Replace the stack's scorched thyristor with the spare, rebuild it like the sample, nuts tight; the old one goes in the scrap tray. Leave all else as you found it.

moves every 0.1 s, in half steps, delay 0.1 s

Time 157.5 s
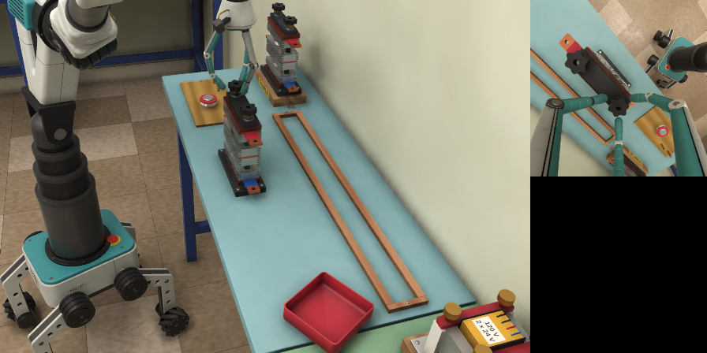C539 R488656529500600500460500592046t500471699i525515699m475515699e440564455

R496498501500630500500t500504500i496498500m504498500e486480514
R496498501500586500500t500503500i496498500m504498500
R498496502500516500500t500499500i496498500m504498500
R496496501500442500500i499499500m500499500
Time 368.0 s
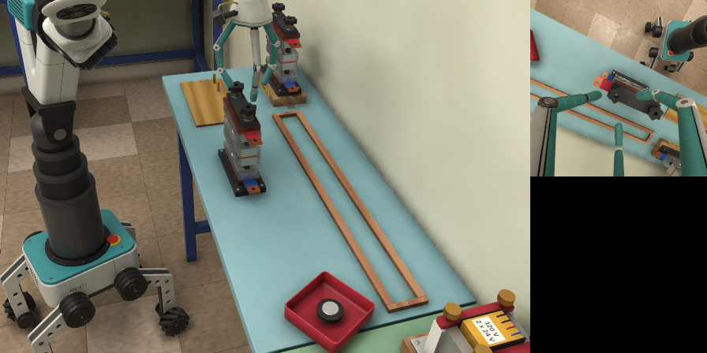C539 R496641508500600500478500597070t500459699i535521699m464521699e431569447

R502448530e518486518
R498468518
hold
hold
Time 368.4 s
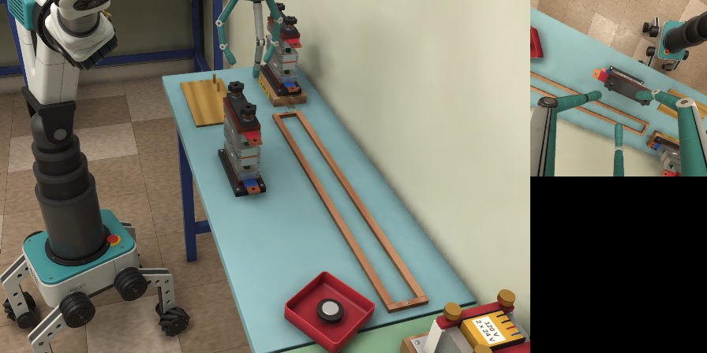C539 R496633512500600500478500597070t500459699i535521699m464521699e433567449

hold
hold
hold
hold
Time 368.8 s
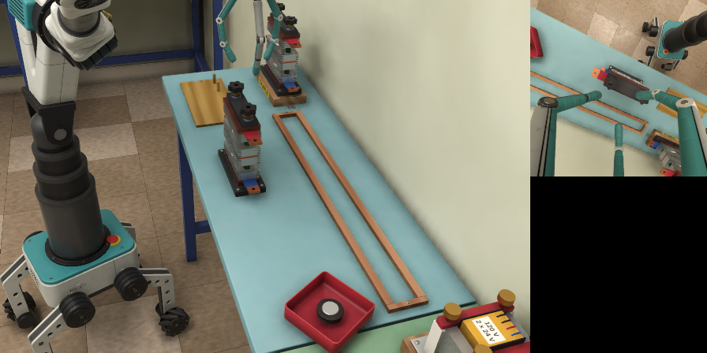C539 R496633513500600500478500597070t500459699i535521699m464521699e433567449

hold
hold
hold
hold
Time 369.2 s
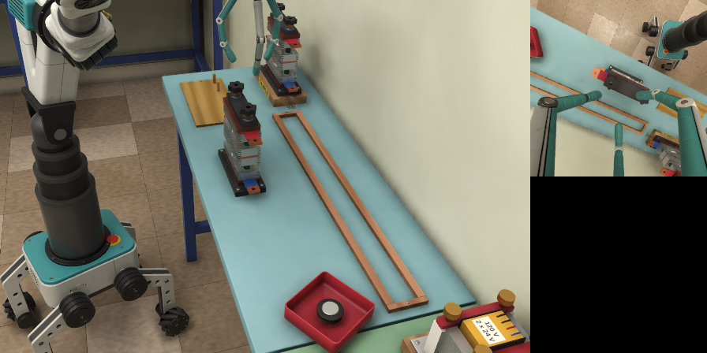C539 R496633513500600500478500597070t500459699i535521699m464521699e433567449

done
